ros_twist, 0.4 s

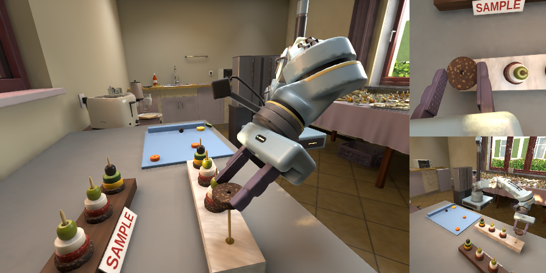R 680 -495 125, 3 -73 -68, -100 -4 1, 43. Camera 903 -577 269, -92 22 -32, 24 97 -4

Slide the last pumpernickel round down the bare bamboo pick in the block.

twist: {linear: {x: -0.002, y: 0.000, z: -0.011}, angular: {x: 0.00, y: -0.02, z: 0.00}}
gripper: {position: 0.054}
